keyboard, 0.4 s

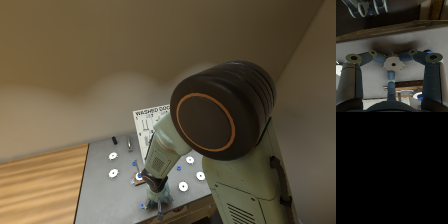R -40 672 204, 0 100 -1, -94 1 35, 34, tips 0 -23 132, 24 12 132, -24 12 132. Base. Camera 1534, 0 63 78, 100 0 0

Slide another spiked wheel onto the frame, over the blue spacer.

> a20 r62 w8 q2 x14
